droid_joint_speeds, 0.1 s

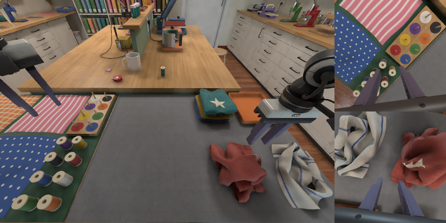R joints 118 69 -116 120 -81 86 -132, 378 -312 883, 0 0 -100, -1 100 0, 42. L joints 105 67 -81 101 100 -111 -93, 423 368 1000, 0 0 -100, 77 -64 0, 49. Torso joints 286. Base. Head 0 46. Camera 151 0 1257, 70 0 -72, 0 -100 0

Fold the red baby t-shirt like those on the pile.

[-0.11, 0.02, -0.04, 0.13, -0.12, -0.12, 0.12, 0.68, 0.00, 0.00, 0.00, 0.00, 0.00, 0.00, 0.00, 0.62, 0.000, 0.000, 0.000, 0.00, 0.00, 0.00]
